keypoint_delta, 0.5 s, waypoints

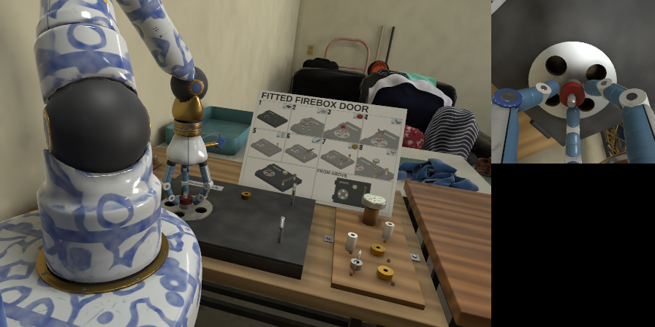R -105 362 713, 0 100 1, 21 1 -98, 35, tips 0 -28 147, 22 11 146, -21 12 146. Camera 414, 3 35 93, 100 -9 0

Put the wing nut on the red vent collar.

R501480500499499504501499495t500499500i502502500m497502501
